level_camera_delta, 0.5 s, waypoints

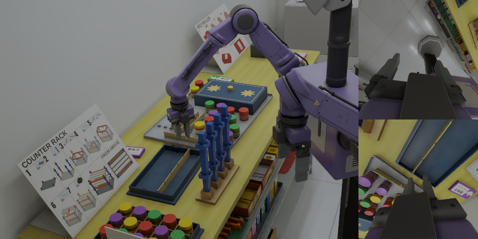R -83 929 1511, 0 100 0, -93 0 -38, 25. L 211 688 934, 0 100 0, -21 0 98, 94. Base. Camera 1035, -5 49 87, 99 11 0

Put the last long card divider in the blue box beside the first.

R531519593500425500500 L500500500 B500500500
